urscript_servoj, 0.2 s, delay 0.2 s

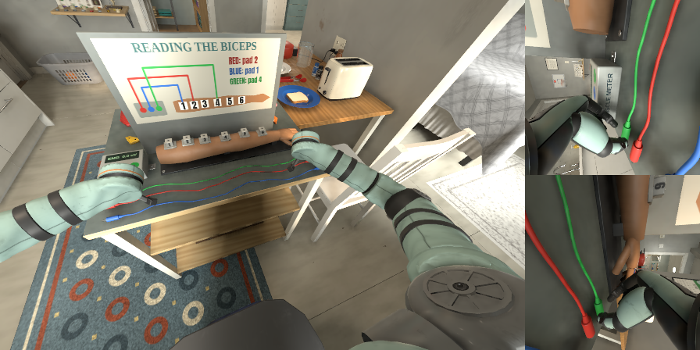R joints 43 56 -29 100 42 -101 55, 593 -411 23, 0 -64 -76, 100 -1 1, 12, tips 13 22 105, 13 57 105, 5 37 62. L joints 70 49 -65 100 61 -121 90, 597 249 24, 2 64 -77, -100 1 -2, 11, tips 13 -22 104, 13 -56 105, 5 -37 62. Torso joints 163. Base. Camera 194 -32 490, 57 -28 -77, -35 -93 8
servoj([0.7443, 0.9776, -0.5097, 1.7423, 0.7342, -1.7704, 0.9574]) # right
rq_move(218) # right
set_thumb([0.013, 0.022, 0.105]) # right
set_index([0.013, 0.057, 0.105]) # right
set_middle([0.005, 0.037, 0.062]) # right
servoj([1.2258, 0.8529, -1.1339, 1.7402, 1.0588, -2.1038, 1.5651]) # left
rq_move(219) # left
set_thumb([0.013, -0.022, 0.104]) # left
set_index([0.013, -0.056, 0.105]) # left
set_middle([0.005, -0.037, 0.062]) # left
set_torso([0.163])
set_base([0.000, 0.000, 0.0000])

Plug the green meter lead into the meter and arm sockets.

servoj([0.7306, 0.9636, -0.5302, 1.7166, 0.6907, -1.7261, 0.9582]) # right
rq_move(217) # right
set_thumb([0.012, 0.022, 0.105]) # right
set_index([0.012, 0.057, 0.105]) # right
set_middle([0.005, 0.037, 0.063]) # right
servoj([1.2069, 0.8381, -1.1516, 1.7146, 1.0131, -2.0618, 1.5575]) # left
set_thumb([0.013, -0.022, 0.105]) # left
set_index([0.012, -0.056, 0.105]) # left
set_middle([0.005, -0.036, 0.063]) # left
set_base([0.000, 0.000, -0.0001])
